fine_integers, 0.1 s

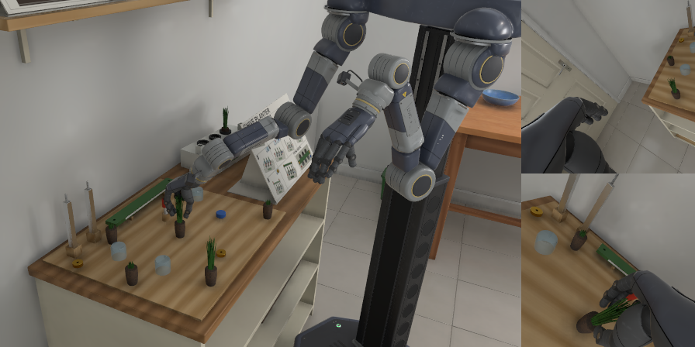R 582 -294 91, 0 -1 -100, 53 -85 1, 26, tips 15 26 125, 24 66 126, 7 67 125, -9 40 66, -21 39 60. L 428 146 384, 0 0 -100, -100 0 0, 96, tips 15 12 123, 21 -106 124, 4 -106 125, -13 -107 122, -28 -104 102. Base. Camera 1129 804 835, -54 -71 -45, -81 58 5
58243,-29422,9100,30157,8608,-11,2627,1532,2568,12452,2384,6646,12593,674,6743,12517,-944,4018,6623,-2089,3929,5980,42811,14557,38426,22206,-22207,-28,9600,1503,1198,12309,2112,-10566,12424,401,-10620,12530,-1256,-10690,12154,-2817,-10436,10223,0,0,0

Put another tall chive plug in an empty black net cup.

58258,-29420,9098,30157,8609,-15,1744,1532,3068,12452,2384,5946,12494,674,6243,12518,-945,4009,6569,-2120,3929,5931,42804,14550,38431,22201,-22201,-33,9600,1501,1198,12309,2112,-10566,12424,401,-10620,12530,-1257,-10690,12154,-2817,-10436,10223,-7,-9,-2
